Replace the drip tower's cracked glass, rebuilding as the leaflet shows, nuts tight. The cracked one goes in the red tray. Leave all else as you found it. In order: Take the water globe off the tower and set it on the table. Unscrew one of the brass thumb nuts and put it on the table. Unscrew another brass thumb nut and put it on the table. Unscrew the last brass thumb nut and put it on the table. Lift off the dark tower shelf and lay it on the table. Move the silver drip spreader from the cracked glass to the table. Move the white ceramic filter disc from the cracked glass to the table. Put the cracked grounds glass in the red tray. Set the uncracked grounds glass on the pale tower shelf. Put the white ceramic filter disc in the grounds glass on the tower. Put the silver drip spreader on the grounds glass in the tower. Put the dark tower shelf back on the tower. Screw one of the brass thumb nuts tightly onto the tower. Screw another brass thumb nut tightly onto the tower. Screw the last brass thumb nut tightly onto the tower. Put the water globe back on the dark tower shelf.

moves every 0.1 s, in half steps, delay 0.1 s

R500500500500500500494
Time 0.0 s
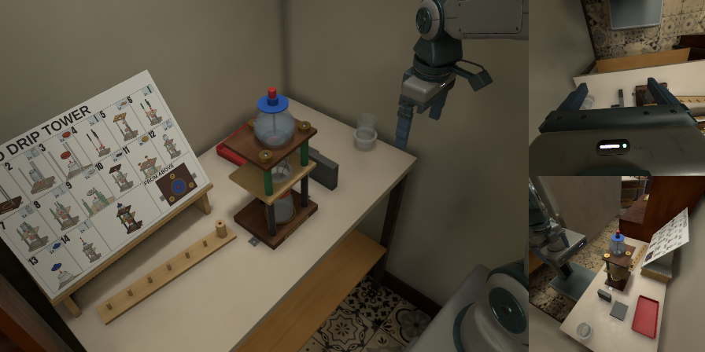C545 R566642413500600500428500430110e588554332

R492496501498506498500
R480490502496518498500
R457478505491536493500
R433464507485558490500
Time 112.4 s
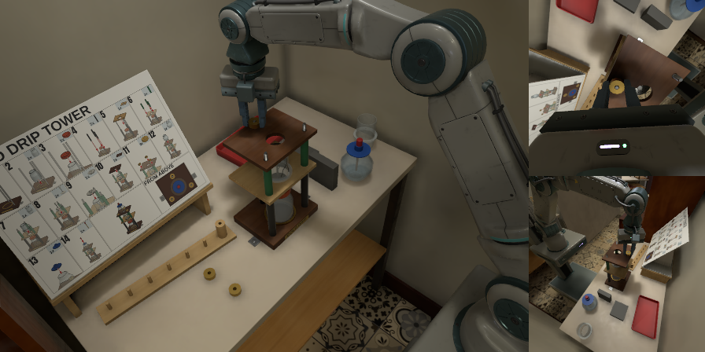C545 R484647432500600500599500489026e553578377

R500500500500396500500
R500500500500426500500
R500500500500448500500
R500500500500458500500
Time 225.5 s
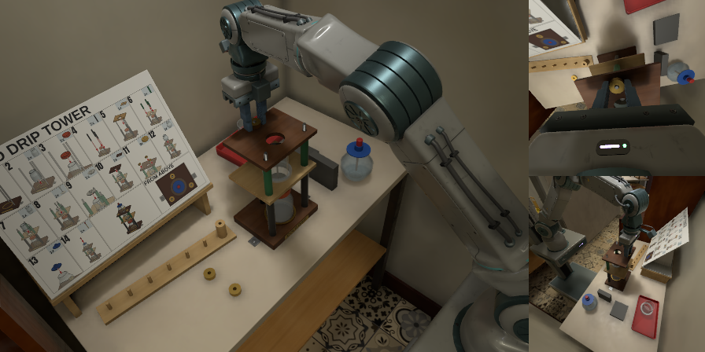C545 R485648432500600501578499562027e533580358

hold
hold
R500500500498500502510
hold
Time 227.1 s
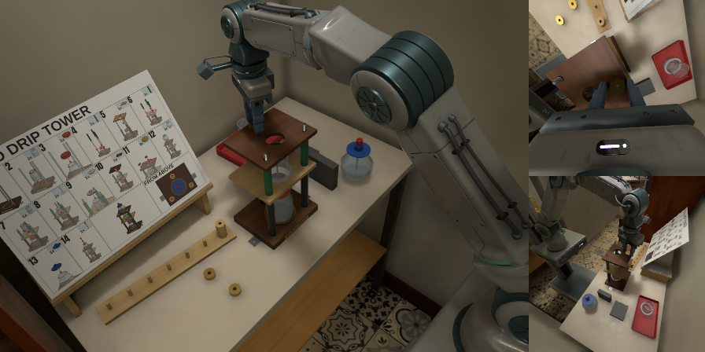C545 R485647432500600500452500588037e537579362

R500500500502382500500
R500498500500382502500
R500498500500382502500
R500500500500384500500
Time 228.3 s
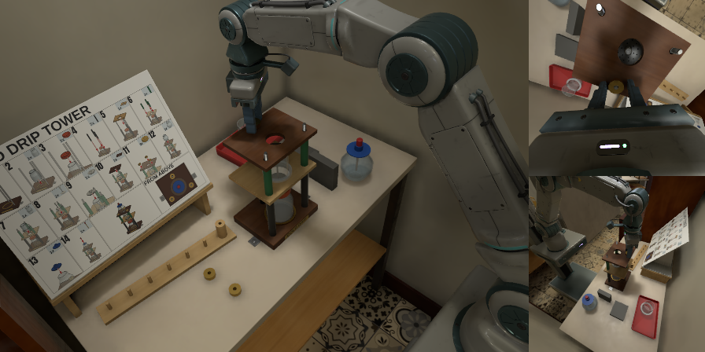C545 R484648432500600500485500401037e547577371

R500500500500382500500
R500500500500382500500
R500500500500382500500
R500500500500384502500
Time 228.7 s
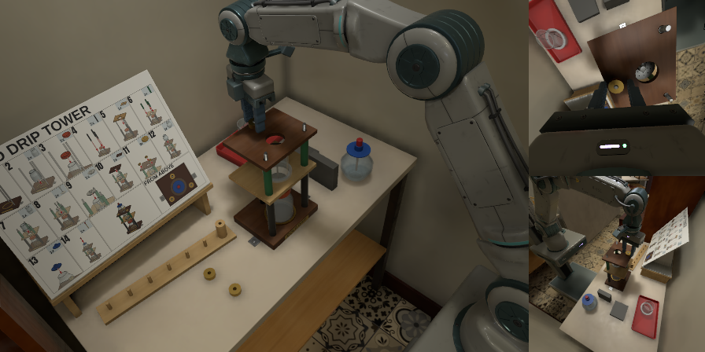C545 R484648432500600500563500422037e550577374

R500500500500384502500
R500500500500382500500
R500500502500382500500
R500500502500382500500
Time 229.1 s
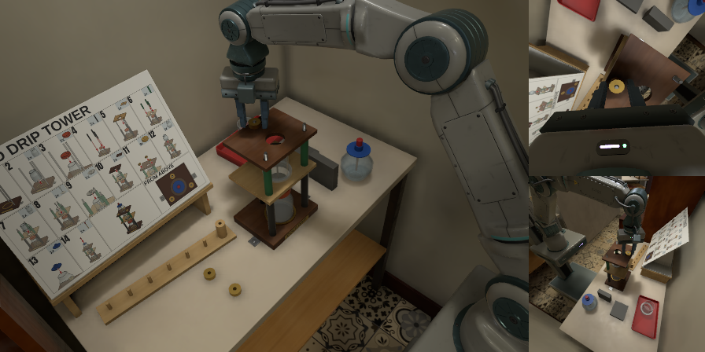C545 R484648432500600500599500483037e553578378

R500500500500390502500
R500500500500416502500
R500500500500442500500
R500500498500456500500
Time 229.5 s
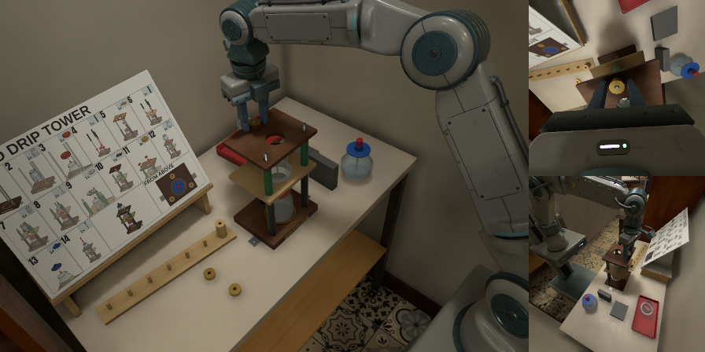C545 R484648432500600500582500558037e556579381

R500500500500460500500
R500500500500460500500e516508520
R500500500500466500500e526518537
R502500502500480500500
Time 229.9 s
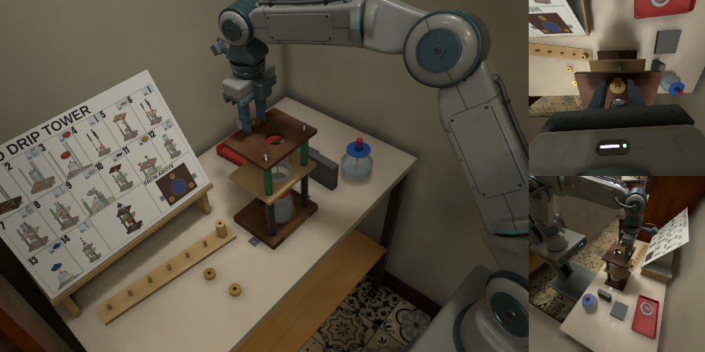C545 R484648432500600500561500579037e558580383

hold
R498498498
hold
R500500500500502500463
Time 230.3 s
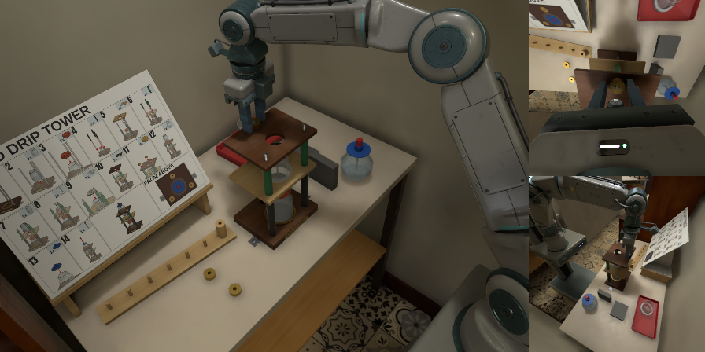C545 R484648432500600500557500582037e560582387

hold
hold
hold
R500500500500516500500
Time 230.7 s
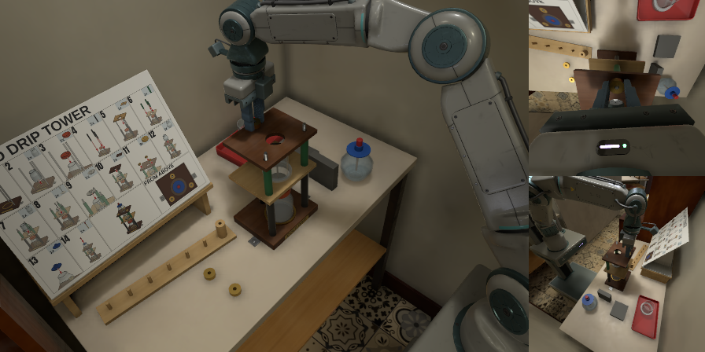C545 R484648432500600500558500582026e560582387

R500500500500558500500
R500500500500598500500
R500500498500616500500
R500500498500618500500
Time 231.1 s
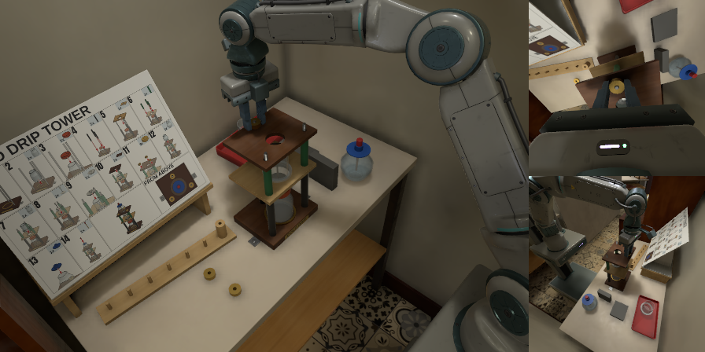C545 R484648432500600500588500547026e559581385

R500500498500618500500
R500500498500618500500
R500500498500618500500
R500500498500618500500
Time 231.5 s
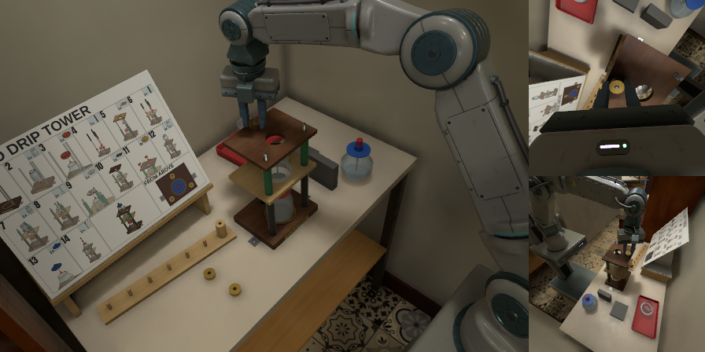C545 R484648432500600500594500467026e556579381

R500500498500618500500
R500500498500618500500
R500500498500618498500
R500500498500616498500
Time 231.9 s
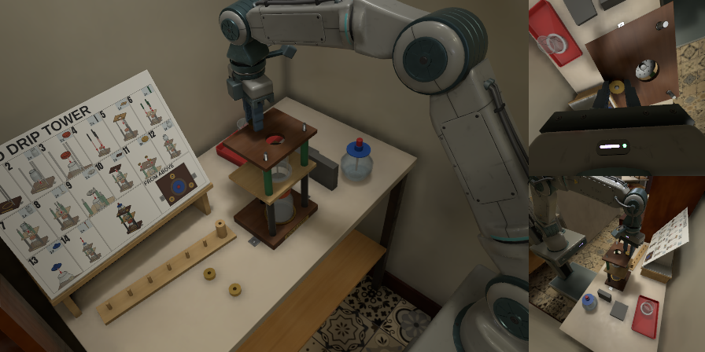C545 R484648432500600501539501408026e553577377

R500500498500616500500e489498489
R500500498500618500500
R500500498498618500500
R500500496498618500500
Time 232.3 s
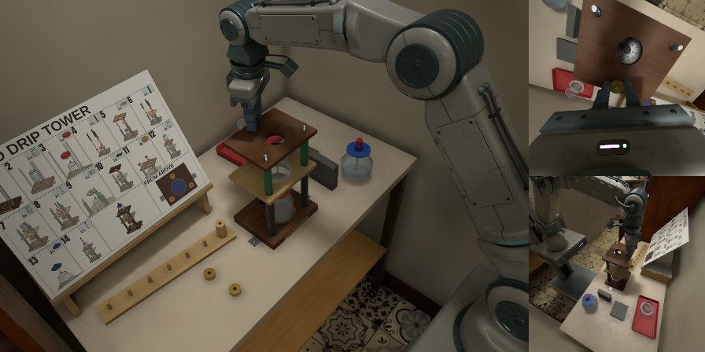C545 R484648432500600501469501405026e550577374

R500500496498618500500
R500500496498618500500
R500500496498618500500
R500500496498618500500
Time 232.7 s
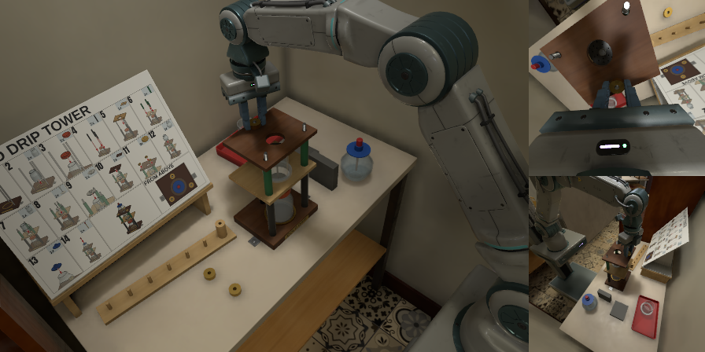C545 R484648432500600500405500469026e547577371

R500500496498618500500
R500500496498618500500
R500500496498618500500
R500500496498618500500
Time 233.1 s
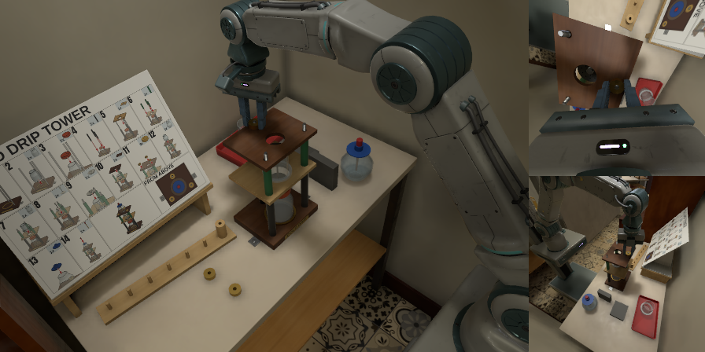C545 R484648432500600500413500549026e544577367

R500500496498618500500
R500500496498616498500
R500502496496616498500
R500502496496618500500
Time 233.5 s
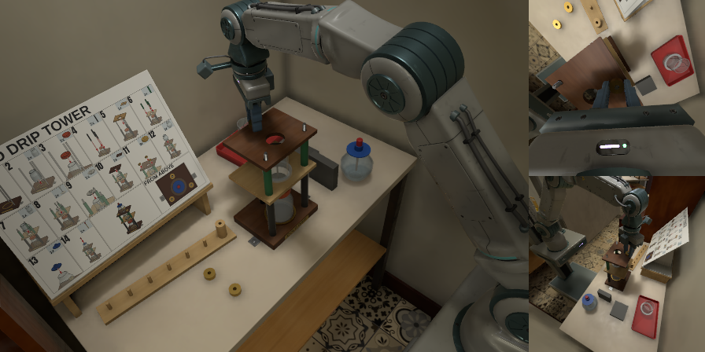C545 R484648432500600501477499597026e540577364

R500502496498618500500
R500502496496606500500
R500502496496578500500
R500502496498554500500
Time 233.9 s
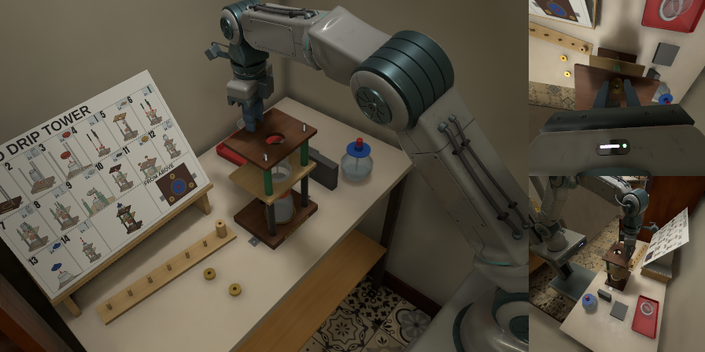C545 R484648432500600501552499586026e537578361

R500502496498542500500
R500502496498540500500
R502504496496540500500e472514483
R502502496498532500500e459522475
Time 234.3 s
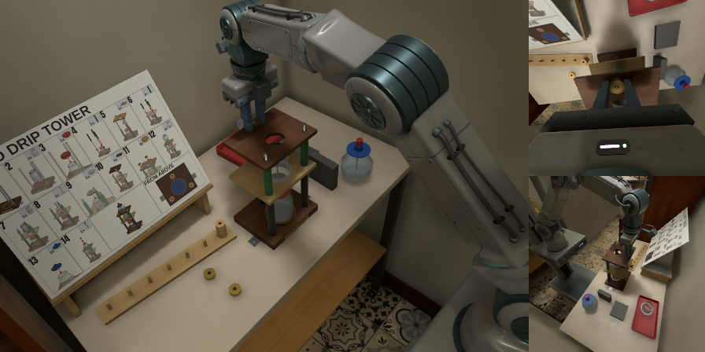C545 R484648432500600501575499566026e535579360

R502502496498516500500
hold
hold
R500502498498500500512
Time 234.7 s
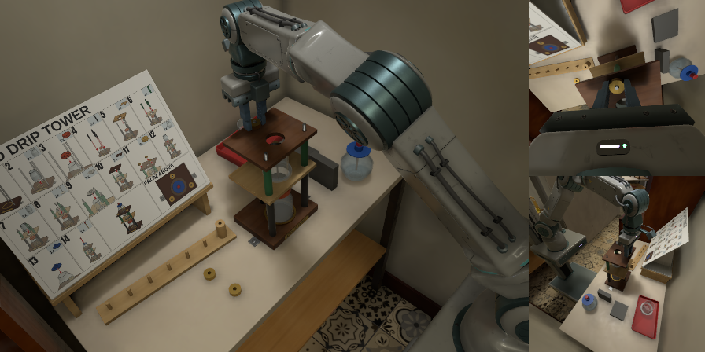C545 R484648432500600501582500557026e530582356

hold
hold
R502502500
R502500500500490500500
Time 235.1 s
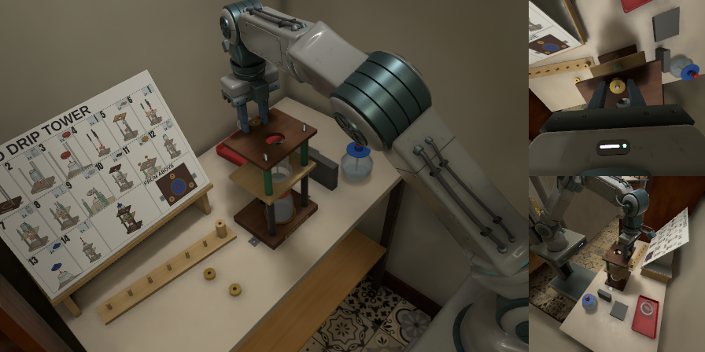C545 R484648432500600500582500557038e530582356

R502500500500452502500
R500500500500412502500
R500500500500388502500
R500498500502382502500
